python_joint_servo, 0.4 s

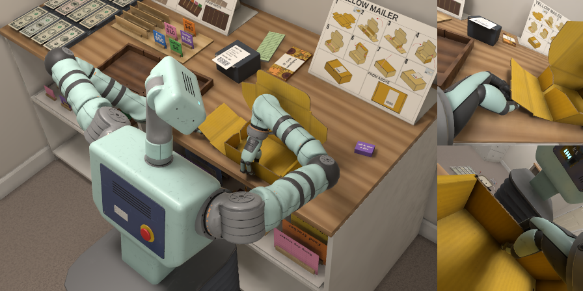R joints 82 24 -67 85 148 -124 -59, 400 2 815, 5 0 -100, -100 -1 -5, 0, tips 15 35 103, 20 45 103, 4 45 103. L joints 65 98 -97 132 118 20 33, 421 231 833, 12 -89 -44, -93 -25 27, 6, tips 12 -30 104, 17 -48 105, 4 -48 105. Torso joints 173. Base. Camera -508 -832 2230, 47 50 -72, 67 -74 -8
right.servo_j([1.428, 0.419, -1.166, 1.488, 2.585, -2.169, -1.027])
right.gripper.move(0.000)
right.move_thumb(0.015, 0.035, 0.103)
right.move_index(0.020, 0.045, 0.103)
right.move_middle(0.004, 0.045, 0.103)
left.servo_j([1.134, 1.716, -1.684, 2.297, 2.054, 0.349, 0.577])
left.gripper.move(0.006)
left.move_thumb(0.012, -0.030, 0.104)
left.move_index(0.017, -0.048, 0.105)
left.move_middle(0.004, -0.048, 0.105)
torso.move(0.173)
base.move(0.000, 0.000, 0.000)

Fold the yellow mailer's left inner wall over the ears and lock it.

right.servo_j([1.416, 0.416, -1.168, 1.482, 2.572, -2.169, -1.035])
right.move_thumb(0.017, 0.059, 0.090)
right.move_index(0.016, 0.031, 0.097)
right.move_middle(0.004, 0.039, 0.101)
left.servo_j([1.138, 1.717, -1.684, 2.297, 2.061, 0.344, 0.577])
left.move_thumb(0.014, -0.030, 0.105)
torso.move(0.172)
